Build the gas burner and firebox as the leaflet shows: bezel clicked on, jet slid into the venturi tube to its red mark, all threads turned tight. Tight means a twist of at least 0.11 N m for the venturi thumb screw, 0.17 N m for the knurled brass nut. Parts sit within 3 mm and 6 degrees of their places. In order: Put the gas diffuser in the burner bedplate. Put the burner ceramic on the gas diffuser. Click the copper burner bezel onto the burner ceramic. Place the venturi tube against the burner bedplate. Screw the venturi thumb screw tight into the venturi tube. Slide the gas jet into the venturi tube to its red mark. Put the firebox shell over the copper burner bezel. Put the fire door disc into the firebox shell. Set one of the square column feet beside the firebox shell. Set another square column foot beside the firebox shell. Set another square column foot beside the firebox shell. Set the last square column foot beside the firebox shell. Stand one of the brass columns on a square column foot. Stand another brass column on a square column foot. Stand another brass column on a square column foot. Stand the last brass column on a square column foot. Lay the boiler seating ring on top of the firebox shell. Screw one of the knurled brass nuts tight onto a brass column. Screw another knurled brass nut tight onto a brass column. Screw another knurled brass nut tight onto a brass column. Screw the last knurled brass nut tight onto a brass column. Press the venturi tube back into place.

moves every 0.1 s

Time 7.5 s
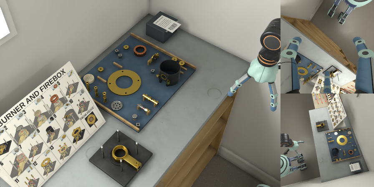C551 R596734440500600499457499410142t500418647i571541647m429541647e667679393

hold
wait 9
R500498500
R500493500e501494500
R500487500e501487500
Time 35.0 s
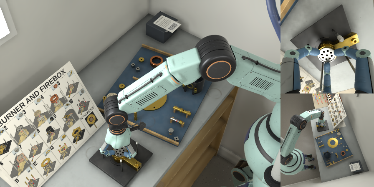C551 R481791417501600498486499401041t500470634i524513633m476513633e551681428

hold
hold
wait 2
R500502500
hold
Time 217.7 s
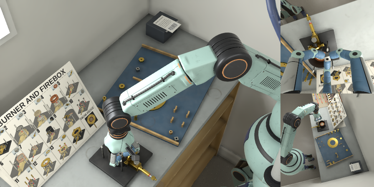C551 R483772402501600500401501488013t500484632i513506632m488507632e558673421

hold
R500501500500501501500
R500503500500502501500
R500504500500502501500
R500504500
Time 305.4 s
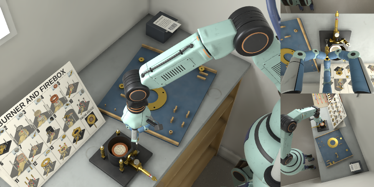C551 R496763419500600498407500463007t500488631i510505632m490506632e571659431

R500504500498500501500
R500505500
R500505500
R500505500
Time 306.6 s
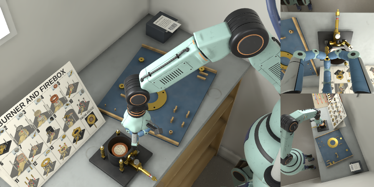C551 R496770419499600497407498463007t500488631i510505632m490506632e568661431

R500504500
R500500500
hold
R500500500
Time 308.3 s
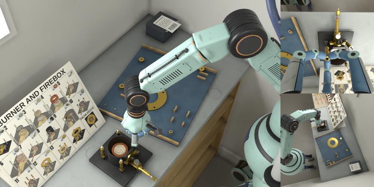C551 R496771419499600497407498463007t500488631i510505632m490506632e568661431

R501499499
hold
hold
hold
R500501500
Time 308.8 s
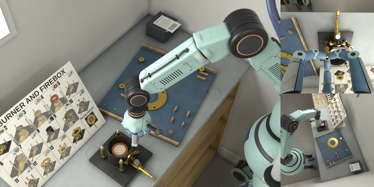C551 R496771419499600497407498463007t500488631i510505632m490506632e568661431

R500502500
R500502500
hold
hold
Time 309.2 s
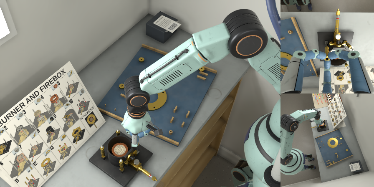C551 R496772419499600497407498463007t500488631i510505632m490506632e568661431

hold
R500507500
R500515500
R500518500
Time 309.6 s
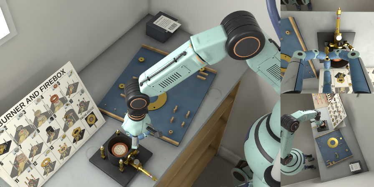C551 R496776419500600497407498463007t500488631i510505632m490506632e567662431

R500519500
R500516500
R500512500
hold
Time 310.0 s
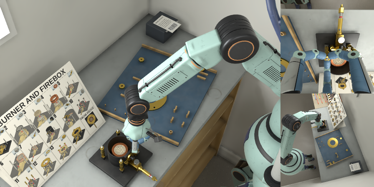C551 R496782419500600497407498463007t500488631i510505632m490506632e564665431

R500501500t500503498i493497495m506497496
Rt500501500i498499499m502499499
Rt500499500i501500500m499500500
R500500499t500497500i503502500m497502500
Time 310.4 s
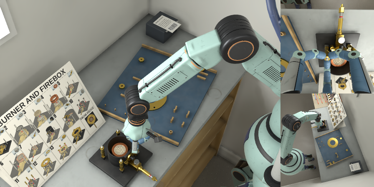C551 R496782419499600497407498463010t500487632i511506633m488506632e563665431

Rt500496500i503502500m496502500
hold
Ri503502500
Rt500499500m499501500
hold
Ri501501500
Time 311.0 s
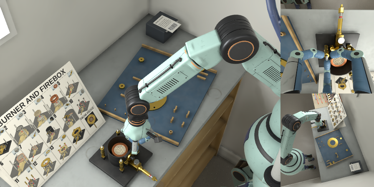C551 R496782419499600497407498463019t500483632i515509632m485509632e563665431

hold
hold
R500492500t500499501
R500484501t500493501i505503500m495503500
R503475506t500484503i515509504m485509504
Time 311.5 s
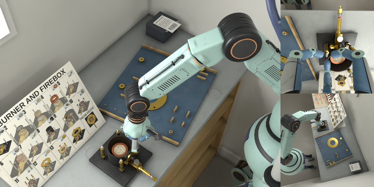C551 R497777419499600497407498463026t500478633i518510633m482510632e565664431

R506472514500499500500t500485503
R513477531
R519486546501498499500t500496501
R522492554
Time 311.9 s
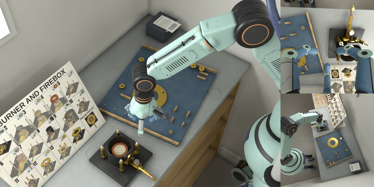C551 R503769435499600497408498461053t500466636i530517636m470517636e573657437

R522496555501498500500
R523499556502498500500
R523502556502498499500
R522508555502498499500
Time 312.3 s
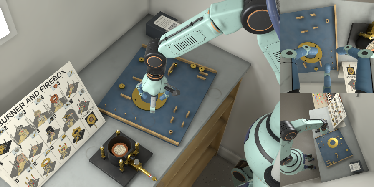C551 R513769459499600498409499458054t500465636i530518636m470517636e580653446

R521513552
R519521544502499499500
R514527535
R509529523501499500500
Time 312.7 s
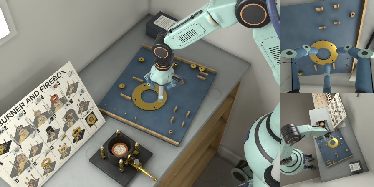C551 R520777476500600499410500457054t500465636i530518636m470517636e580655455

R505528513
R503521505
R501514501
R500506500
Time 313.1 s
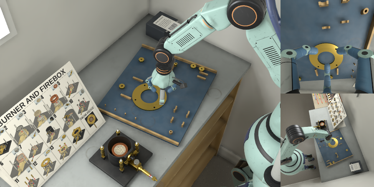C551 R522787479500600500410500456054t500465636i530518636m470517636e575659458

hold
hold
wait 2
R500506500500502500500
R500512499500503500500
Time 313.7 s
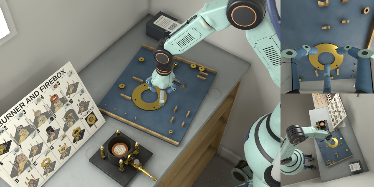C551 R522788479500600500410500457054t500465636i530518636m470517636e575660459

R499519499500505500500
R499523499500507500500
R500523499500506500500
R500520500
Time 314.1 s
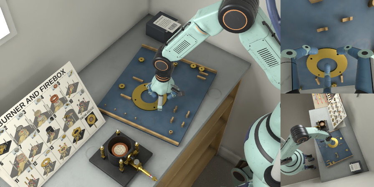C551 R521797479500600500406500465054t500465636i530518636m470517636e570665461

R500514500
R500509500
hold
hold
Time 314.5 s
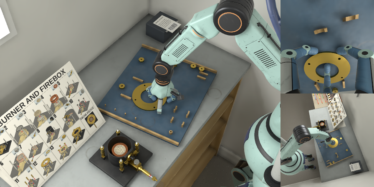C551 R521801479500600500406500465054t500465636i530518636m470517636e567668461

hold
R500502500t500502499i499499500m501499500
Rt500506497i494496498m506496498
R500503500t500510495i487492494m513493494
R500504500t500510496i486492494m513493494
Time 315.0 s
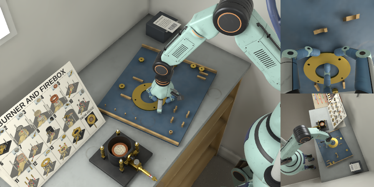C551 R521802479500600500406500465042t500471633i525514634m474514634e567668462

Rt500509496i487493494m513492493
R500500500500500499500m514492494
R500496501498500497500t500509496m515491493
R500491501497500496500t500510495i487498494m515490492
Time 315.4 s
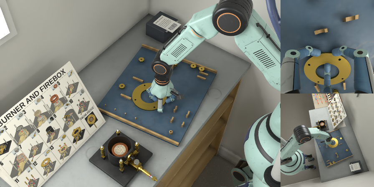C551 R522801479503600498406502466038t500473633i522509633m474515635e567668462

R499487501496500495500m517489491
R499486500496500495500i488500495m517488490
R502489498497500497500
R506494495i489501495m518487489
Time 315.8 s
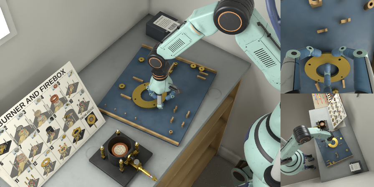C551 R522796478508599493406505466037t500475632i521509633m474516635e568668462

R512498490t500507496i489501495m518487488
R517498485
R520498483i489502495
R522499482
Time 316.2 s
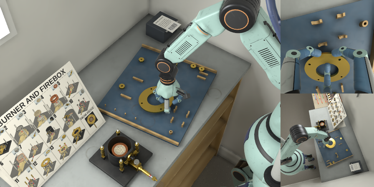C551 R530796472508599493406505466037t500475632i521509633m473515635e571664460

R521499483
R519499484499500499500i488503496m518486488
R513499488
R508499493
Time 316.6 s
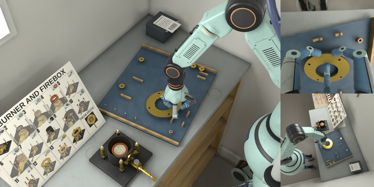C551 R536796466508599493406505466037t500475633i520509633m473515635e574660457

R504501497500500500500
Ri489504495m519486487
R501502499501500500500m518486488
R501503499501500501500t500506497i489504496
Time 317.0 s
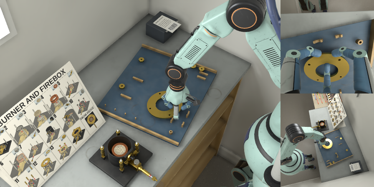C551 R537796465507600494406505466037t500475632i520510633m472515635e574659456

R501503499
R501503500i490505497
hold
Rt500505498
R500499500
Ri490506497m519486487
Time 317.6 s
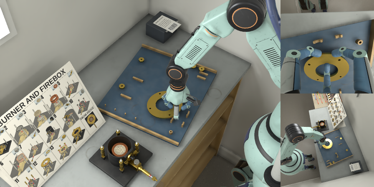C551 R537796465507600494406504465036t500475632i520510633m472515635e575659456

Rm520486486
Rm519486486
R500501500t500504497i492505497m517488489
Rt500502499i497501499m507494496
Rt500499500i501500500m500500501
Rt500497500i503502500m498501504
Rt500495500i505503500m496502507
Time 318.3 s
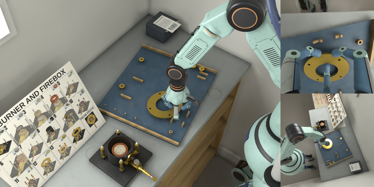C551 R537796465507600494406504466038t500474632i520510633m471515636e575659456

R500501500500500500500t500493502i509506502m494504508
R500500500i507505501m495504505
Rm500501499
Rt500498501i503503502m502499495
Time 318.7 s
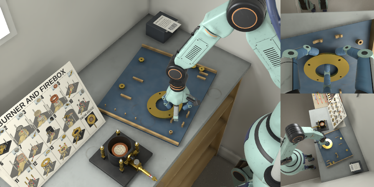C551 R537797465507600494406504466054t500467634i528516634m466519643e574659456

Rt500498502m504498493
R501500500
R501497500
R500492500
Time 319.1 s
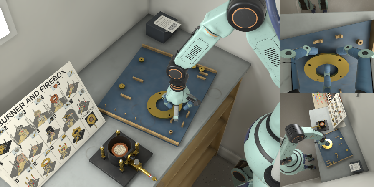C551 R538796465507600494406504466054t500466636i530518636m469517637e575659456

R500487500
R500483500
R500487500
hold
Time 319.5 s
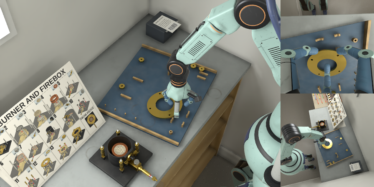C551 R538790465507600494406504466054t500465636i530518636m470517636e579656455

hold
hold
Rt500492504i506503504m494504503
Rt500470508i526515509m474515508
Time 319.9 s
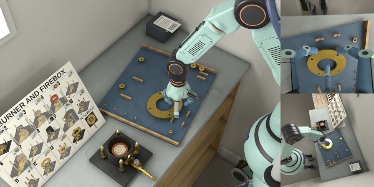C551 R537790465507600494406504466057t500464637i531518637m469518637e579656455

Rt500444500i549528502m451528502
Rt500442490i554531490m446531490
Rt500457484
Ri521512487m480512487
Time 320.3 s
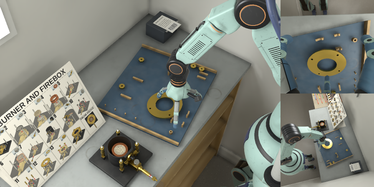C551 R537790466507600494406504466142t500399633i587550635m413550635e579656455

Rt500492494
hold
Rt500503502i497498502m504498503
R499494500501507499500t500512510i488493509m511493509
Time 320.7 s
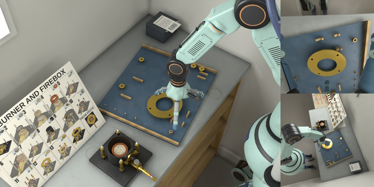C551 R537790465507600494406504466142t500392628i595555629m406554630e579656455

R497487502501516498500t500512510i489494508m511493509
R490484508502529497500t500513510i490495507m509494507
R482486515503540495500t500505504i493496505m507496505
R478491519504541495500t500504503i494496504
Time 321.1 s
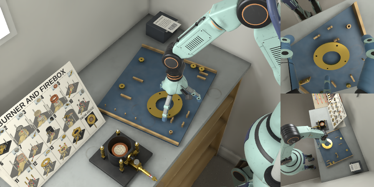C551 R534785468509599494400509498142t500405639i583548638m417547639e580655455

R478498519504536495500t500501501m505498503
R483503514502524497500t500508504i489493506m513493506
R490505509501510499500t500502501i498499501m504498502
R496504504i502501499m497501498
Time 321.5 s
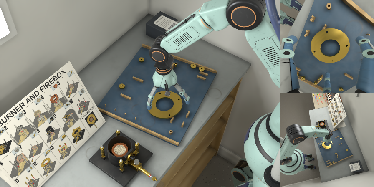C551 R526784475513599493411514543142t500411642i574543643m428542645e574660458

hold
hold
Ri501501500m498501499
hold
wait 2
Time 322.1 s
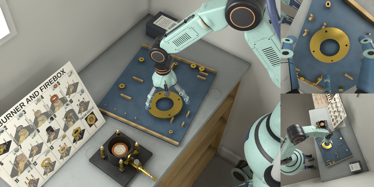C551 R526785475512599494411514543142t500409641i579546641m421545641e574660458

R499505501500502500500
R498511501500504500500
R498517501500506499500
R499521502500506499500
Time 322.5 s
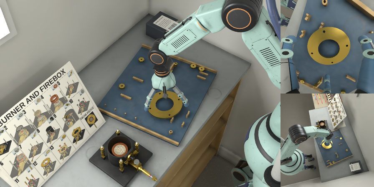C551 R525788476512599493413514546142t500409641i579546641m421545641e571663459

R499521501
R500519500500501500500
R500514500
R500508501
